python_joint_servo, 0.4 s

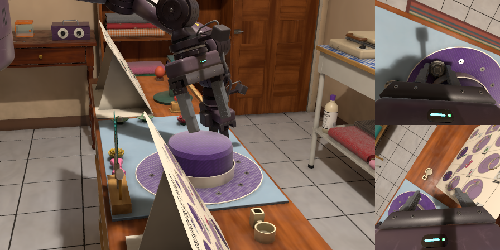R joints 117 11 -122 90 -73 7 23, 551 -101 241, 30 -24 -92, -62 -78 0, 89. L joints 80 28 -107 59 -64 -4 -28, 597 244 35, 12 7 -99, 48 -88 -1, 41. Torso joints 772. Base. Camera 517 -929 546, -1 93 -36, 100 2 2
right.servo_j([2.050, 0.187, -2.135, 1.570, -1.274, 0.116, 0.409])
right.gripper.move(0.089)
left.servo_j([1.399, 0.487, -1.868, 1.030, -1.113, -0.067, -0.492])
left.gripper.move(0.041)
torso.move(0.772)
base.move(0.000, 0.000, 0.000)

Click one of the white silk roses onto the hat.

right.servo_j([2.053, 0.190, -2.133, 1.577, -1.276, 0.115, 0.413])
left.servo_j([1.408, 0.500, -1.860, 1.049, -1.122, -0.064, -0.490])
left.gripper.move(0.031)
